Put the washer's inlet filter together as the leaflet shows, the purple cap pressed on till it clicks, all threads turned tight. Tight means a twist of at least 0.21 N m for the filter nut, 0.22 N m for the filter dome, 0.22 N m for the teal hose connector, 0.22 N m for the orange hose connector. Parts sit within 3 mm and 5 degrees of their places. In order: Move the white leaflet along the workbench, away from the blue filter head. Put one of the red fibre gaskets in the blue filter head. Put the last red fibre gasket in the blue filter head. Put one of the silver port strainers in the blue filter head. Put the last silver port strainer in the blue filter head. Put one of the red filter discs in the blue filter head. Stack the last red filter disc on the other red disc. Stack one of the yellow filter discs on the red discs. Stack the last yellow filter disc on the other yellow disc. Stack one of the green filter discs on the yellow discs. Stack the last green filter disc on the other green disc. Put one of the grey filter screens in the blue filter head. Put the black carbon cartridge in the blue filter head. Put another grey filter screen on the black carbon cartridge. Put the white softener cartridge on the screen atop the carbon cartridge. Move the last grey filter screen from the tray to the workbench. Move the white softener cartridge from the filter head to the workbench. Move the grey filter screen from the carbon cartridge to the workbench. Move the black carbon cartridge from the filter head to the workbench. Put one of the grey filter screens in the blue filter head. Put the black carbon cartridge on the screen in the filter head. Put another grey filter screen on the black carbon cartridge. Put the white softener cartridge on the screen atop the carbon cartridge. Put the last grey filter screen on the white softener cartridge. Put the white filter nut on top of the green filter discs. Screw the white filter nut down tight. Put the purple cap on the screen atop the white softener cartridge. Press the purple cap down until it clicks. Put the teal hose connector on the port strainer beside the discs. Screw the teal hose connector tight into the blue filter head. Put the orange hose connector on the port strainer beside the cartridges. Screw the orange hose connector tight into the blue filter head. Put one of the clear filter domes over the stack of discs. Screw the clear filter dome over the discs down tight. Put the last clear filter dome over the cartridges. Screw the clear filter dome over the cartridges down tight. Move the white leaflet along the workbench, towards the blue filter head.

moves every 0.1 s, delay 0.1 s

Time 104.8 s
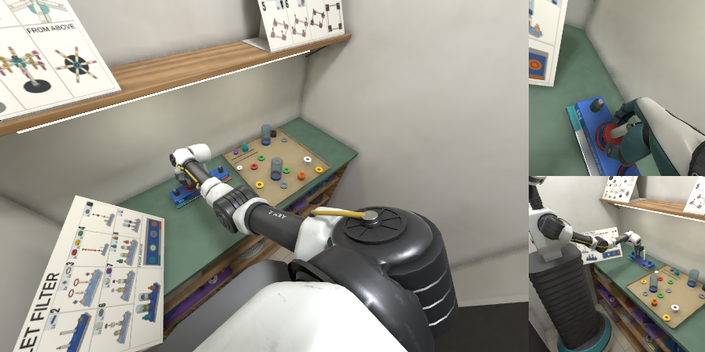C550 R410664371500600500404500529034t515522624i524571625m506570626r490541559l479541554e480603303 E462550

Rt500499500i500501500m500501500
Rt500497500i500503500m500503500
Rt500495500i500505500m500505500
Rt500494500i500507500m500508500r500500502l500499502
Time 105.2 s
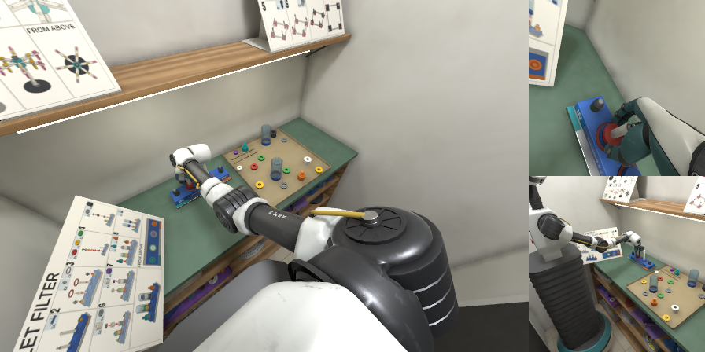C550 R410664371500600500404500529040t515519624i524574625m506574626r490541559l479541554e480603303 E462550

Ri500505500m500506500r500499504l500498503
Rt500498500r500499504
R500498499r500499504l501499503
hold
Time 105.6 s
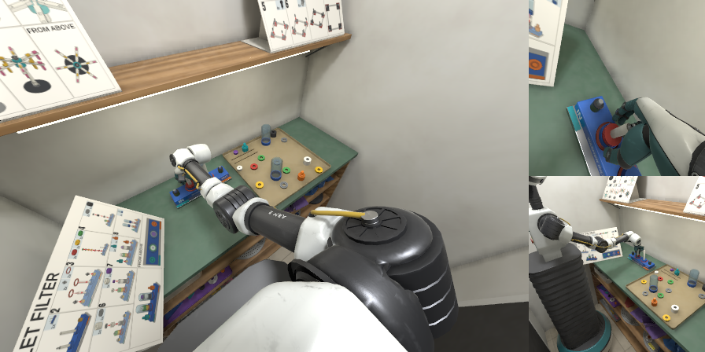C550 R410664371500600500404500529049t515515624i524579625m507580626r491540563l478539557e480603303 E462550

R500496499m500499500
R500483499r499500501l500500501
R500467499
R500454498
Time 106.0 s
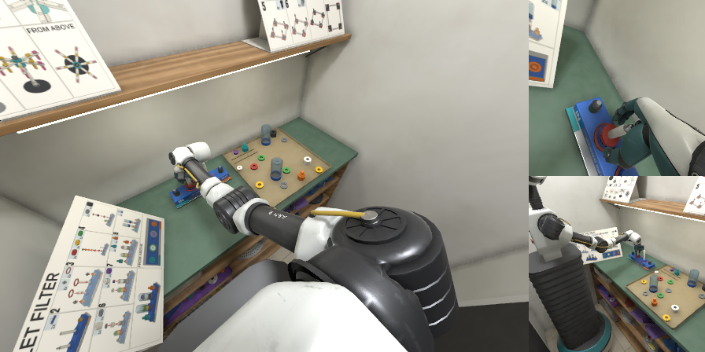C550 R410659371500600500404500529049t515515624i524579625m507579626r490540565l479538559e480604302 E462550

R502449499500501499500
R512451504500505499500
R524457512500509500500
R537471519500511500500
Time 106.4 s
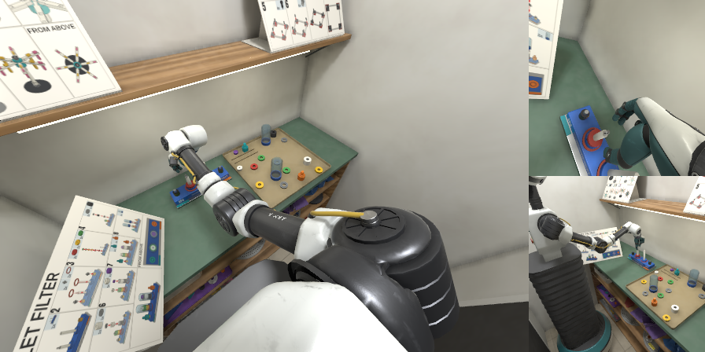C550 R414641373500600500406500535049t515515624i524579625m507579626r490540566l479538559e481605302 E462550

R545483524500511500500
R550493526499510499500
R550499526499509500500
R549503526500508500500
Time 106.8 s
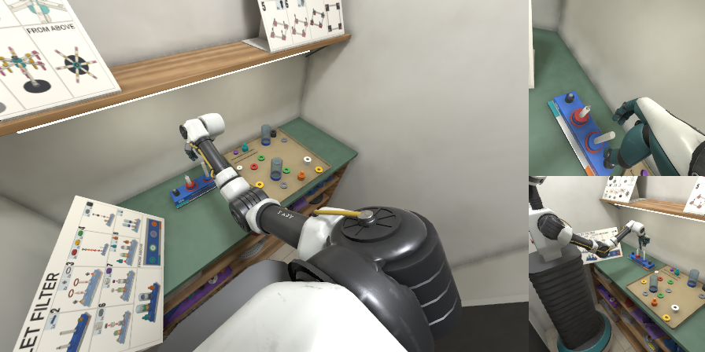C550 R432637384500600500412500547049t515515624i524579625m507579626r490540566l479538559e492609307 E462550

R549506525500508500500
R549508525500509500500
R548512525500509499500
R547515525500508499500
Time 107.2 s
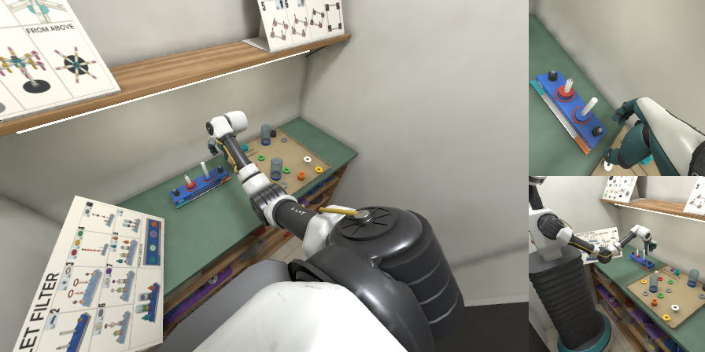C550 R449640393500600500417500556049t515515624i524579625m507579626r490540566l479538559e502611311 E462550

R547518524500508500500
R546521523501508500500
R545523523501509500500
R542528521500509500500
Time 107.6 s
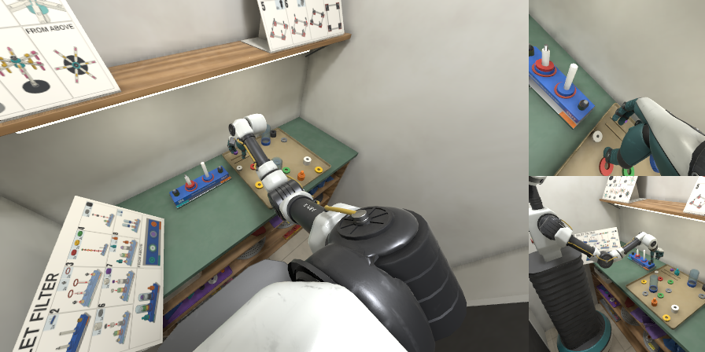C550 R469649404500600500425500566049t515515624i524579625m507579626r490540566l479538559e517612316 E462550

R537531519500509500500
R528534513501509500500
R517532508501508500500
R508520503
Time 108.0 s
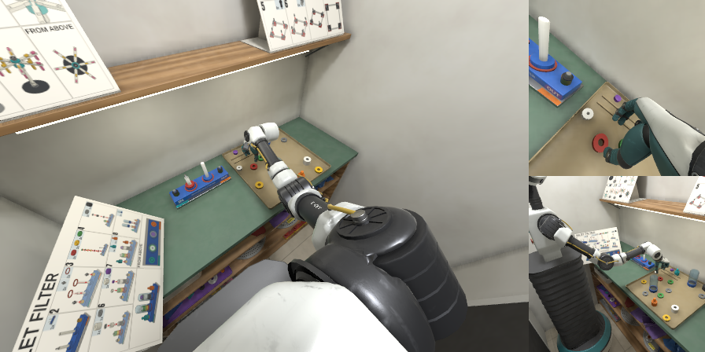C550 R481663411500600499433500575049t515515624i524579625m507579626r490540566l479538559e521612317 E462550

R502508500
hold
hold
hold
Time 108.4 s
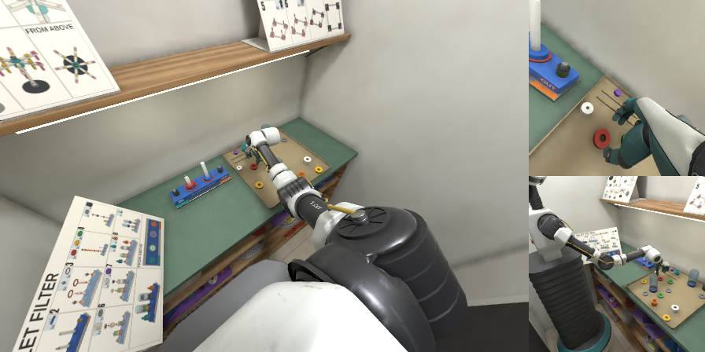C550 R482665411500600500434500575049t515515624i524579625m507579626r490540566l479538559e521612318 E462550

R500509499
R500519499
R499524498
R499521499
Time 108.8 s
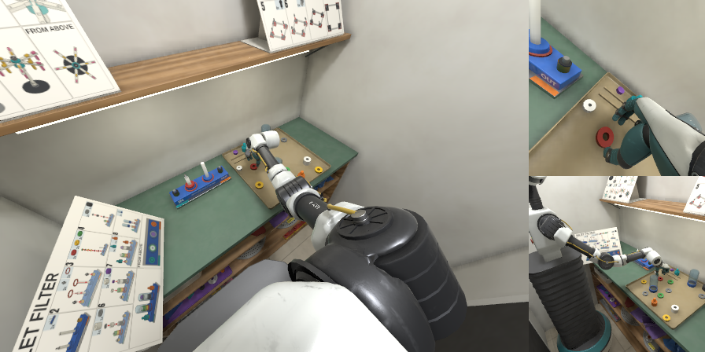C550 R482672411500600500434500575049t515515624i524579625m507579626r490540566l479538559e519611318 E462550

R499516498
R500511498
R500506498
hold
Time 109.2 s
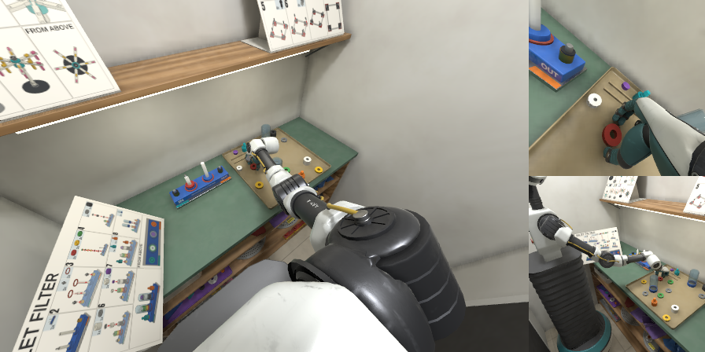C550 R482677411500600500434500575049t515515624i524579625m507578626r490540566l479538559e517610319 E462550

hold
Rm500501500
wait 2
Rt500505500i500495500m500495500
hold
Rt500505500i500495500m500495500
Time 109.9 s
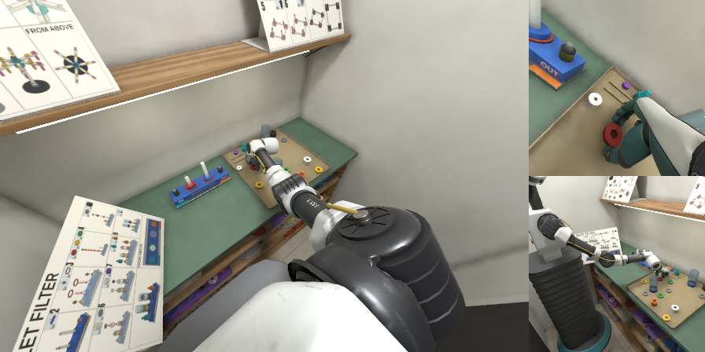C550 R481678411500600500434500575045t515517624i524576625m506576625r490540566l479538559e517610319 E462550

Rt500504500i500495500m500495500
Rt500504500i500495500m500495500
Rt500504500i500495500m500495500
R500499499t500500499i500494500m499500500
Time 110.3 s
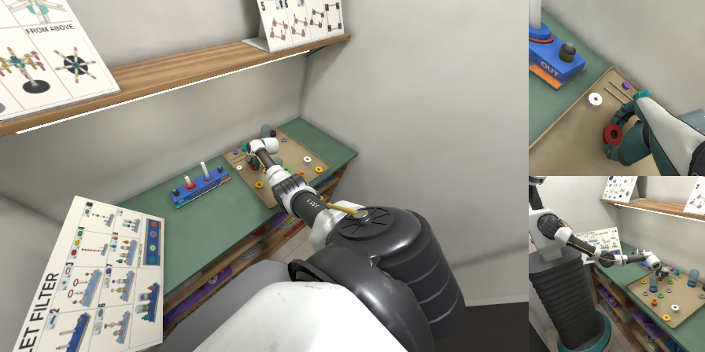C550 R481678411500600500434500575036t515520625i524570626m507571626r490540566l479538559e517609319 E462550

Rt500503499i500499499m500499499
Rt500508499i499498499m500497499r500501498l500501499
Rr500500497l501500498
R500493498l501500497
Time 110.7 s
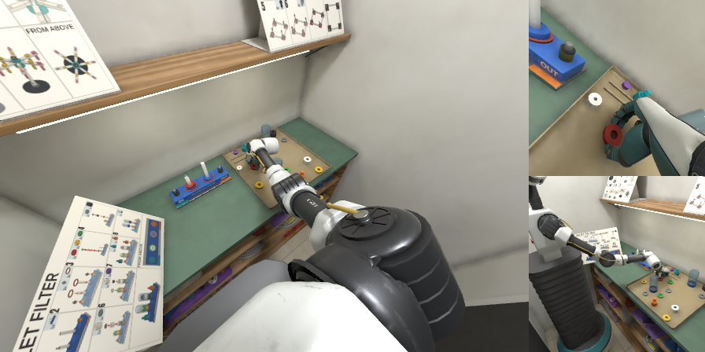C550 R481678412500600500434500575035t515520624i523570625m506570625r490540564l479539558e517609319 E462550

R500485498t501506499r500500497l501500497
R496472497501498500500
R490462493500495500500r500501498l500501498
R480457487500492500500
